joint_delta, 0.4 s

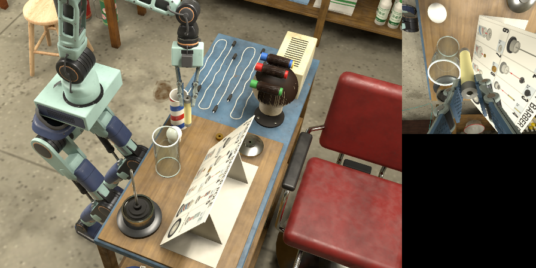R joints -3 5 5 100 -22 72 84, 472 -41 319, 12 -34 -93, 94 34 0, 22. Torso joints 304. Base. Camera 900 -1014 1446, -23 59 -77, 93 38 1

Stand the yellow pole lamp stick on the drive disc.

R557499458399522546329497 B500500500
